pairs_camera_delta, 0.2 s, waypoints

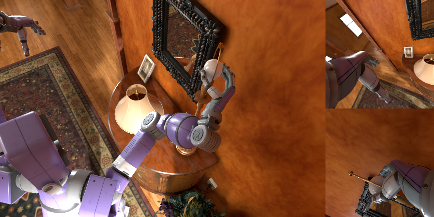R 166 -122 702, -32 -92 22, 94 -28 20, 57, tips 15 11 125, 21 82 126, 4 83 126, -12 79 122. L -492 -254 836, -3 50 86, -20 84 -50, 96, tips 15 12 123, 21 -106 124, 4 -106 125, -13 -107 122. Camera 1246, 3 -50 -87

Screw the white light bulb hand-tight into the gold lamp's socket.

R: position x=-2 y=-1 z=+1 rotation rx=-0.5 ry=+7.0 rz=+12.0 grip=-16 thumb thumb_x=+1 thumb_y=+6 thumb_z=-1 index index_x=+0 index_y=-3 index_z=-1 middle middle_x=+0 middle_y=-2 middle_z=-1 ring ring_x=+0 ring_y=-2 ring_z=+0 | L: position x=-1 y=+0 z=+0
